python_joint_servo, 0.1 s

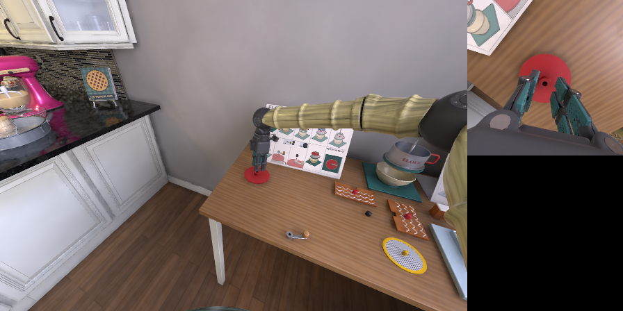R joints 113 5 63 83 -63 -71 -52, 761 173 889, 0 0 -100, -87 -49 0, 33. Torso joints 532. Base. Camera 131 34 1397, 75 32 -58, 39 -92 0
arm.servo_j([1.965, 0.094, 1.107, 1.452, -1.106, -1.234, -0.905])
arm.gripper.move(0.033)
torso.move(0.532)
base.move(0.000, 0.000, 0.000)

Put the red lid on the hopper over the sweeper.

arm.servo_j([1.961, 0.092, 1.101, 1.458, -1.108, -1.224, -0.899])
arm.gripper.move(0.048)
